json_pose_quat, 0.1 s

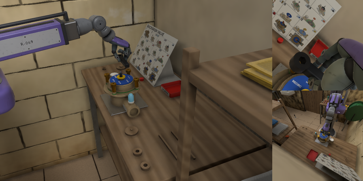R 676 -30 227, 0 1 -100, 99 -17 0, 16, tips 16 34 121, 23 65 122, 5 65 122, -8 28 65, -17 31 56. Base. Camera 93 -1048 694, 48 73 -49, 83 -56 -4
{"arm": {"position": [0.676, -0.030, 0.227], "rotation": [0.002, -0.766, -0.643, -0.002], "gripper": 0.016, "thumb": [0.016, 0.034, 0.121], "index": [0.023, 0.065, 0.122], "middle": [0.005, 0.065, 0.122], "ring": [-0.008, 0.028, 0.065], "little": [-0.017, 0.031, 0.056]}, "base": [0.000, 0.000, 0.000]}

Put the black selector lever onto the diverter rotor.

{"arm": {"position": [0.652, -0.079, 0.235], "rotation": [0.001, -0.766, -0.643, 0.000], "gripper": 0.002, "thumb": [0.017, 0.059, 0.110], "index": [0.021, 0.052, 0.118], "middle": [0.005, 0.051, 0.117], "ring": [-0.008, 0.029, 0.063], "little": [-0.016, 0.031, 0.057]}}
